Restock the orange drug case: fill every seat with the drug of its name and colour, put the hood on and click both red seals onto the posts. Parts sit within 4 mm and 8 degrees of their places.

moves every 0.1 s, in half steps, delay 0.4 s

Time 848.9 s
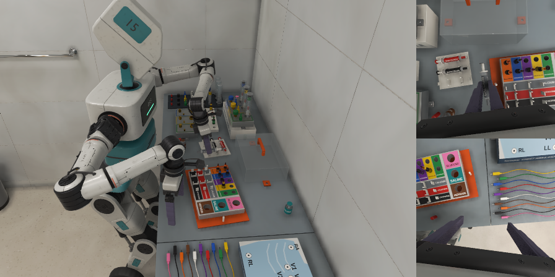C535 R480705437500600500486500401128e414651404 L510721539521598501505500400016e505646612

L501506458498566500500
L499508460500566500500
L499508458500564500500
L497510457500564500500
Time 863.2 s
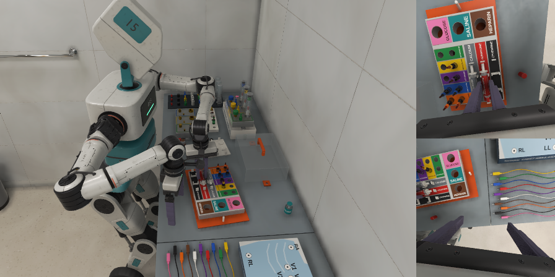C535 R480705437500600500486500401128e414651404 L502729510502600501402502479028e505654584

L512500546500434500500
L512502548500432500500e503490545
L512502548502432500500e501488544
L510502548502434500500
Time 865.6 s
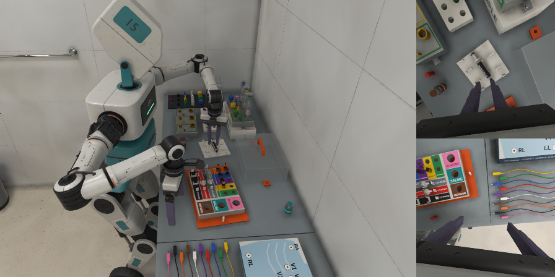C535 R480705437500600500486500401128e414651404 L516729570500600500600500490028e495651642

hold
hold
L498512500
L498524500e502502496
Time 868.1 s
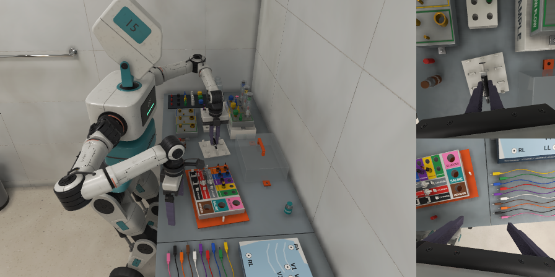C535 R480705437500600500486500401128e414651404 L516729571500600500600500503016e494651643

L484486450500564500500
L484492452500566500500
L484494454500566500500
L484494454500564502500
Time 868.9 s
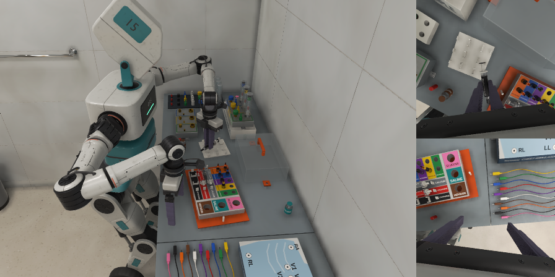C535 R480705437500600500486500401128e414651404 L509723552500600500562500422016e502648626

L482496447500564500500e510496449
L481498445500564500500e509496447
L481500445500564500500e507502444
L482502447498566500500e504506448
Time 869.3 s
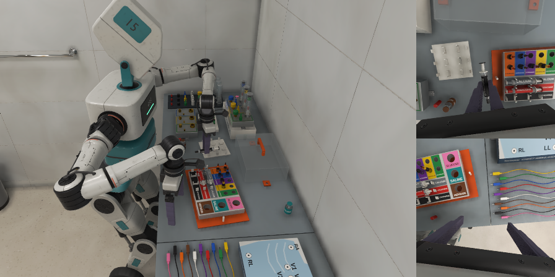C535 R480705437500600500486500401128e414651404 L505722541500600500517500401016e505649616

L484504452498566500500
L485506456498564500500
L485506456500564500500
L486508454500566498500
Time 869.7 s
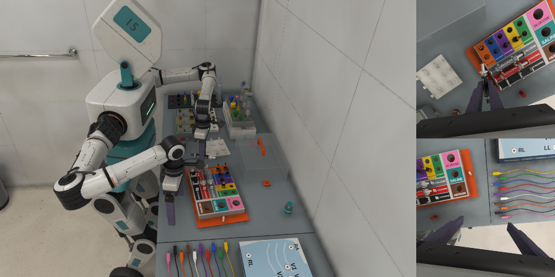C535 R480705437500600500486500401128e414651404 L501722528500600500461500408016e507649604

L484508452498566498500
L486508454498564500500
L489510460500562500500
L490514469500556500500
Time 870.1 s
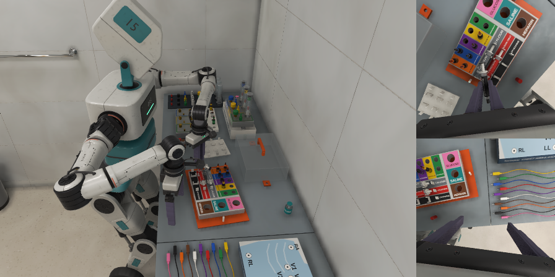C535 R480705437500600500486500401128e414651404 L497724518500600500422500438016e507651593

L491522475498536500500
L493526479498516500500
L497516490
L498506498
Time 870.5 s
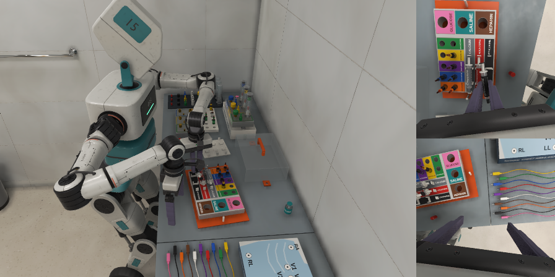C535 R480705437500600500486500401128e414651404 L495726510500600500404500473016e505653585

hold
hold
L500504500500500496500
L500510500503498492500
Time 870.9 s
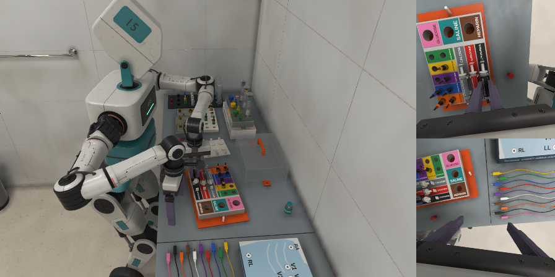C535 R480705437500600500486500401128e414651404 L494730507500600499402500480016e505655582

L500518500
L500524500
L500518502
hold
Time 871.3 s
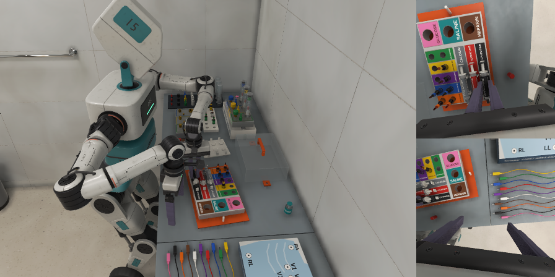C535 R480705437500600500486500401128e414651404 L494731508503600500402503480016e505655581

L500500500
hold
hold
L502502500
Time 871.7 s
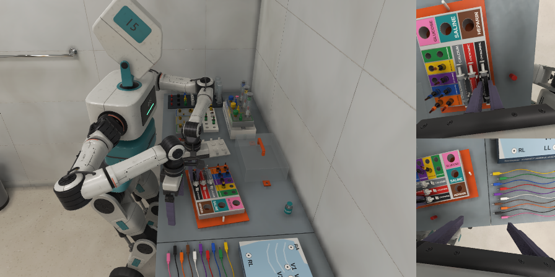C535 R480705437500600500486500401128e414651404 L494734508503600501402503479016e505656581

L502502500500500500505
hold
hold
L502502500
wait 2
R500486518500502500460 L500490500
R499474540500504502460 L498476502
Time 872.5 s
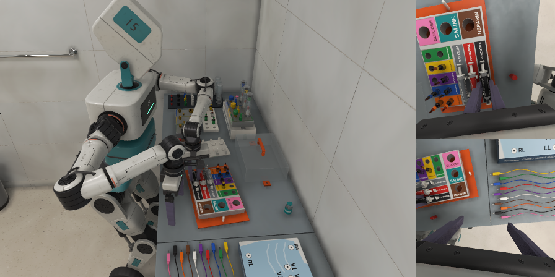C535 R480705437500600500486500401128e414651404 L494735508503600501402503479021e505657581

R497486570500506504460e539462507 L499458510500500504500
R496508594501508504500e549456510 L501446524497496506500
R497516604503510504460e562454518 L505454557498486504500
R495520606503510504460e570456523 L506470585500476502500
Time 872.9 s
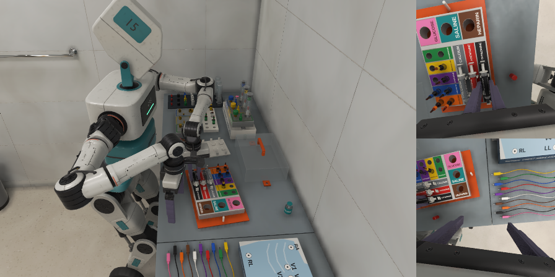C535 R480702443499600500484500401128e417649404 L494731508503600501402503479021e505655581

R495520606503510504463e577458532 L508480598502474502500
R497520606503510504500e582460538 L510482600502474502500
R497520608503510504500e585460547 L510484600502474502500
R497520608503510504500e586464555 L510484600500474500500
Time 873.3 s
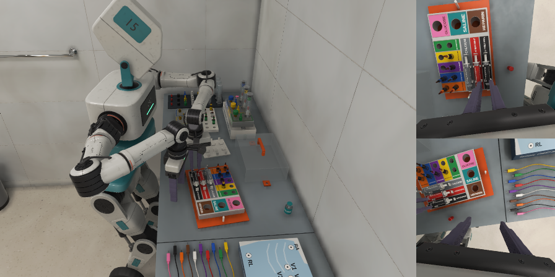C535 R480705463496600501478500402064e431638408 L495723519501600499405501470021e507651594

R497520608503508504500e587472563 L510484600500474500500
R497520606503508504500e582478569 L510484600502474500500
R497520606506510503500e575482578 L510484600502474502500
R497520608506510503500 L510484600502474502500
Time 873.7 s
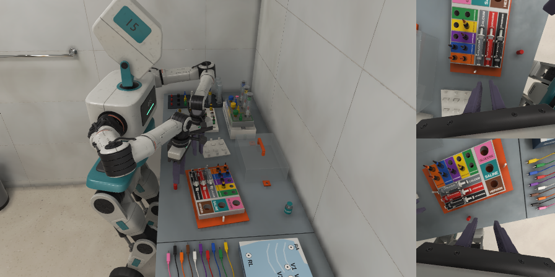C535 R479709489492600502470500405047e450629419 L497718544501600499414500449021e505649617

R497518608503510504500 L510484600502476500500e445494590
R497520608503510504500 L510484600502476500500e437494587
R497520606503510504500 L510484600502474500500
R499518607504510502500 L510484600502474500500
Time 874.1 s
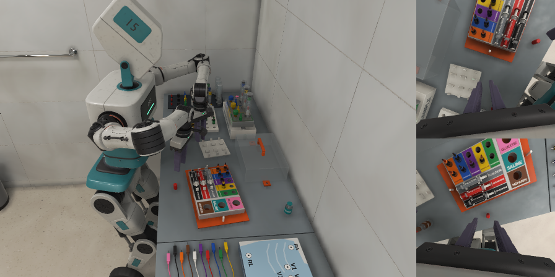C535 R478713509490599504464500407047e468625437 L500715564500600499424499435021e496648640

R499520607504510502500e537510595 L510482598502474500500
R497520606503510504500e528512596 L510482600502474500500
R497518606505510505500e523518594 L510484600502474500500
R497518606504510502500 L510484600502474500500
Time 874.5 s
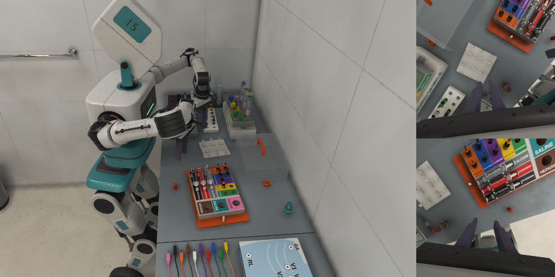C535 R478717533487599506457500410047e480626458 L502712586500600499438500421021e481648658

R497518604504510502500 L510484598502476500500
R498518598504508502500 L511486592502478500500
R498514580504506502500 L509488574502482500500
R499510556504506502500 L506492551500486500500
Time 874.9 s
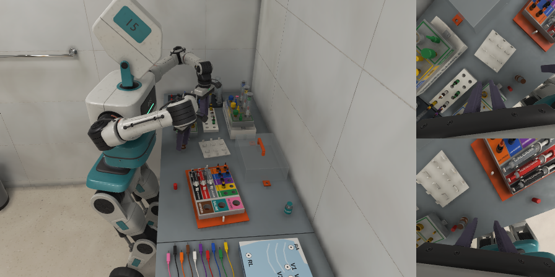C535 R477722556484598508450499413047e486629480 L504708608500600500455500411021e463651670

R501504528 L503494527
R501502508 L501498508502498500500
hold
hold
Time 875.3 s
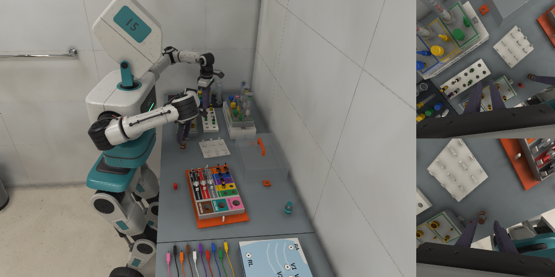C535 R476725574482598511446499416047e486635495 L506705624500600499468499405021e452654675

R502522498
R502544500
R500552500
R500544500
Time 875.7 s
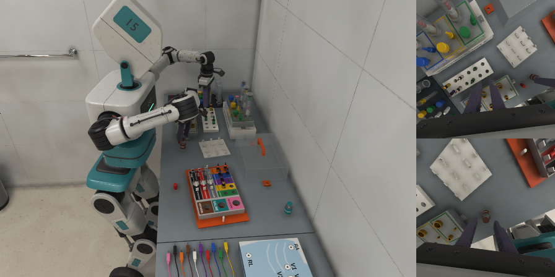C535 R477726575483598512445500416047e486636496 L506705626500600500469500405021e452654675

R500526498
hold
hold
R500500500500500500477
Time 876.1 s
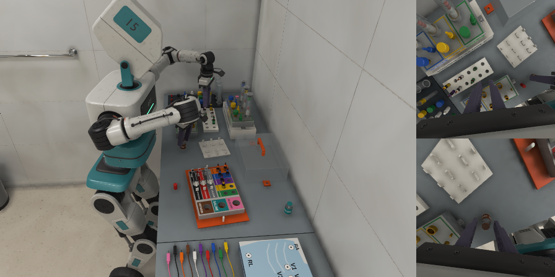C535 R477735575482598511445500416047e487641497 L506705625500600500469500405021e452654675

hold
hold
hold
hold
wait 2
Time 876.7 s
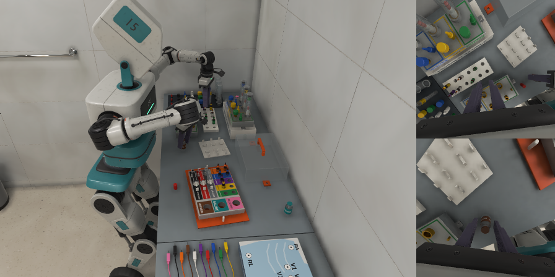C535 R477736575482598512445500416029e488642497 L506705625500600500469500405021e452654675

hold
R503476492e497478494
R506452481
R513438459
R518436438
R524446420
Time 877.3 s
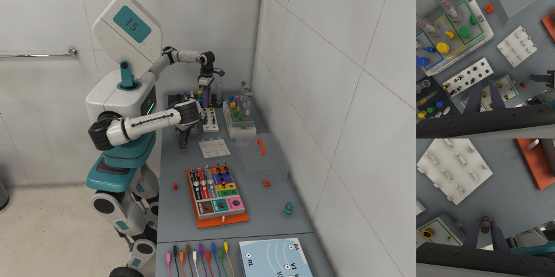C535 R477734574482598511445500416029e487640497 L506705625500600500469500405021e452654675

R525462410
R528476407
R530486405
R530494403e480494417
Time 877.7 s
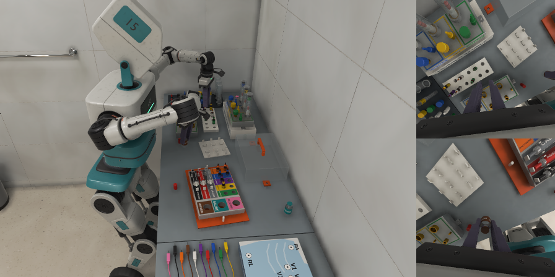C535 R481720559483598512445501416029e487632482 L506705625500600500469500405021e452654675

R528498403
R528498405498500500500
R530500403
R530500403
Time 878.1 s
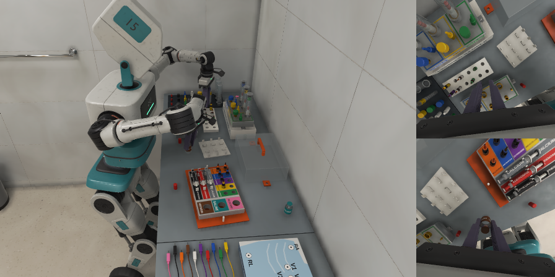C535 R487718540483598512445501416029e483630462 L506705625500600500469500405021e452654675

R528500403e464506433
R528502403e461506439
R530500403e461510443
R530502403e462512449
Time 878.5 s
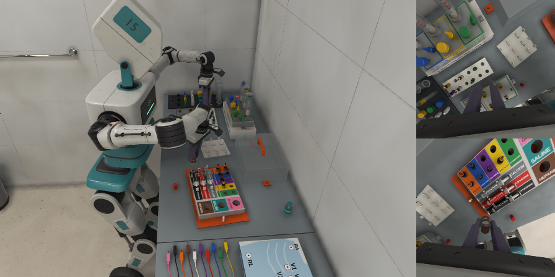C535 R493717519483598512445501416029e476632444 L506705625500600500469500405021e452654675

R530502405
R530506405
R530510405
R527520411
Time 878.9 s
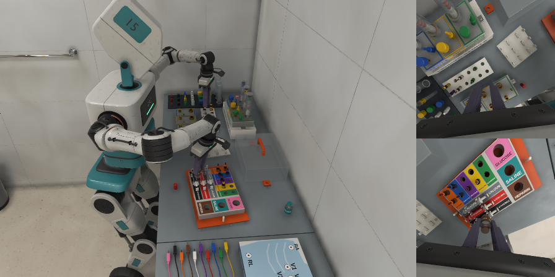C535 R500718494483598512445500416029e467634431 L506705625500600500469500405021e452654675

R524528420
R517532444e489512489
R510530469
R505518489 L500500500
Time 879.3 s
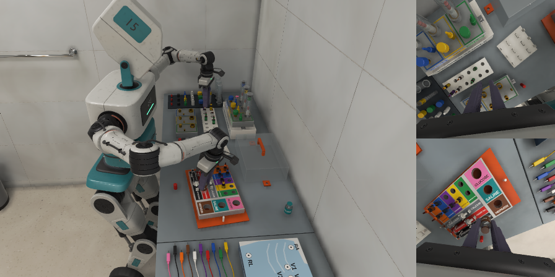C535 R506721474482598512445500416029e460639422 L506705625500600500469500405021e452654675

R500506496
hold
hold
R502506500
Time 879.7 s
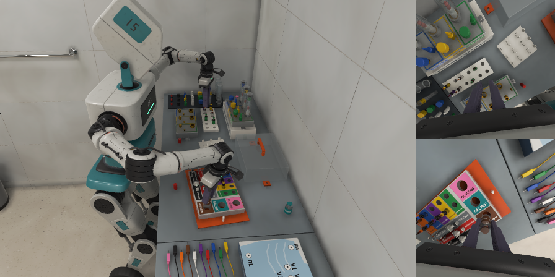C535 R508726468482598511445500416029e459642421 L506705625500600500469500405021e452654675

R502512500502500500500
R500514500
R500514500
hold
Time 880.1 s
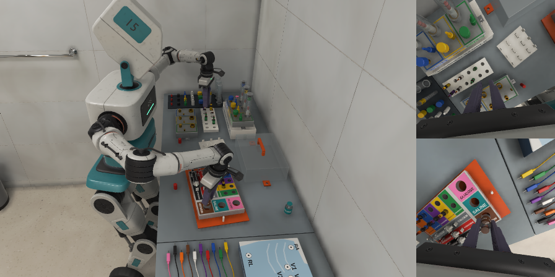C535 R508727468483598511445500416029e459642420 L506705625500600500469500405021e452654675

hold
hold
R500510500
R500518500
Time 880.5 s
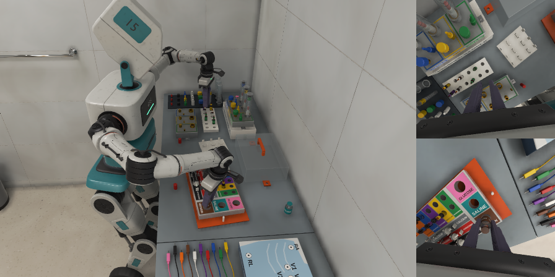C535 R508729468482598512445500416029e459643420 L506705625500600500469500405021e452654675

R500520500
R500518500500500500510
R500512500
hold
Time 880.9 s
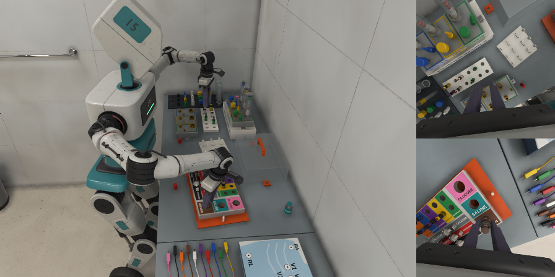C535 R508731468483598512445501416029e459644420 L506705625500600500469500405021e452654675

hold
hold
hold
hold
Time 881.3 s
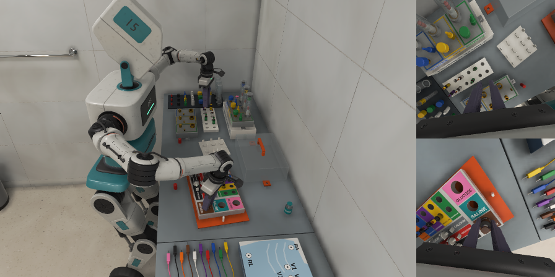C535 R508734468482598512445501416029e460645421 L506705625500600500469500405021e452654675

hold
R500474500 L507484511500498500527
R498446498 L517470524500492498500
R488426486498500498500e473466489 L531476544500482496500
R473420472496500498500 L544490564500472496500
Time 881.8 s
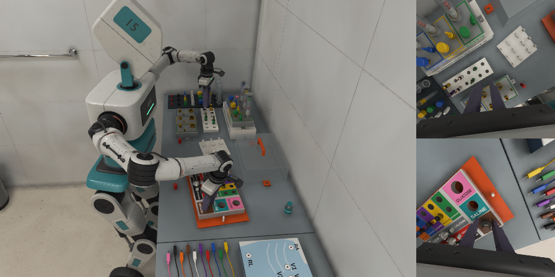C535 R508734468483598512445501416039e460645421 L506705625500600500469500405021e452654675

R456434452495500493500 L553498577501468494500
R441456436493500489500 L556502584503466492500
R434466427491500489500 L556502584503466492500
R434468427491500489500 L558504584503466494500
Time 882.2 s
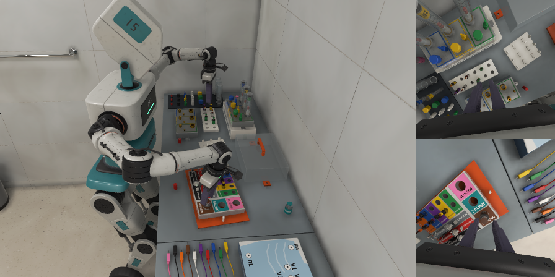C535 R505719465484598511445500416039e454639418 L513700635502600500482500402021e452654675

R438470430491500491500 L560504586503466494500
R440472432491500491500 L558504584503466492500e517492492
R452476446493500493500 L558504584505466493500e523488491
R466482462497500496500 L558502586505466493500
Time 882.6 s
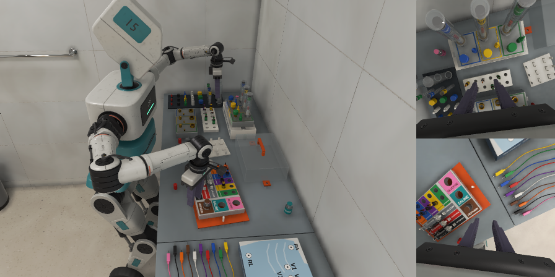C535 R490709448495600505445501416039e432642407 L527701655506600502511501401048e453654675

R482492480 L560504586503466492500
R495498493498500502500 L560504584503466492500
L560504584503466492500
L558504584503468492500
